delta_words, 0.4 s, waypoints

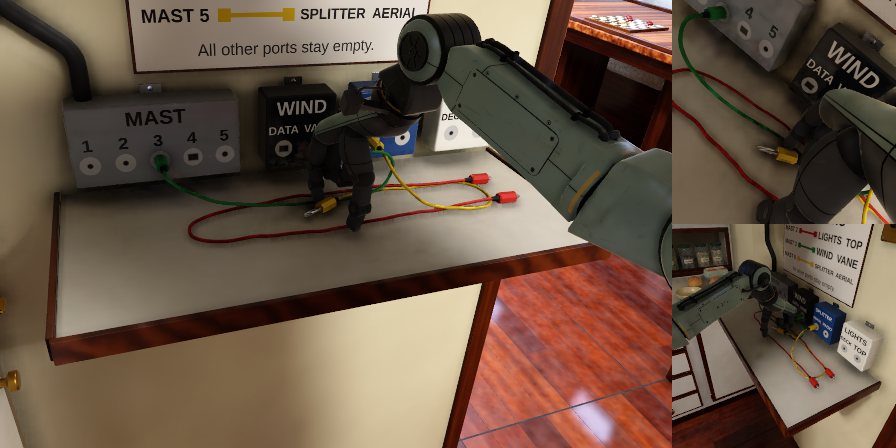R 25 391 693, -5 99 -11, -53 7 84, 46, tips 20 11 148, 20 101 149, 7 53 90, -13 48 80. Camera 415, 3 52 85, 100 -6 0

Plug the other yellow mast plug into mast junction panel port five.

R right 5 near 12 tipaway 0 close 1t501500500i500500500m501500500r500500501
